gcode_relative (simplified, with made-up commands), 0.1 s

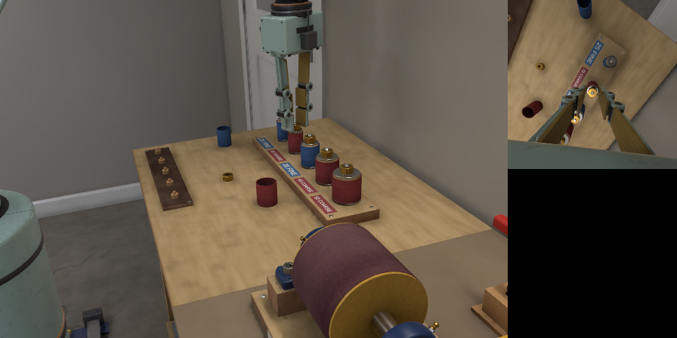R 154 -724 908, 0 0 -100, 40 -92 0, 35. Base. Camera -930 -314 1300, 88 -24 -41, -29 -95 -6

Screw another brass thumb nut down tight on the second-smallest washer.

G91 G1 X0.0 Y0.0 Z0.0 A0.0 B0.0 C8.8 S35.0
